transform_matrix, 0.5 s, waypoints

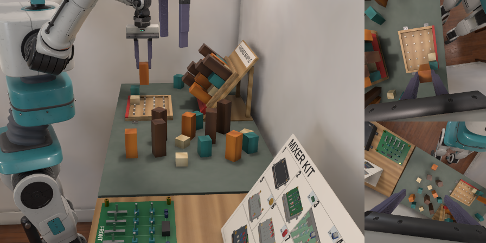R 403 -278 392, 0 0 -100, 0 100 0, 128. L 479 202 165, 0 0 -100, -93 36 0, 37. Camera -79 -1379 675, 38 82 -42, 91 -42 1
right matrix: -1.000 0.001 -0.001 0.403 0.001 1.000 0.002 -0.278 0.001 0.002 -1.000 0.392; gripper: 0.128
left matrix: -0.360 -0.933 0.000 0.479 -0.933 0.360 -0.003 0.202 0.003 -0.001 -1.000 0.165; gripper: 0.037

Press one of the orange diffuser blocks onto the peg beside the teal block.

right matrix: -1.000 0.001 -0.001 0.403 0.001 1.000 0.002 -0.278 0.001 0.002 -1.000 0.391
left matrix: -0.363 -0.932 0.001 0.478 -0.932 0.363 -0.004 0.203 0.003 -0.002 -1.000 0.144; gripper: 0.027
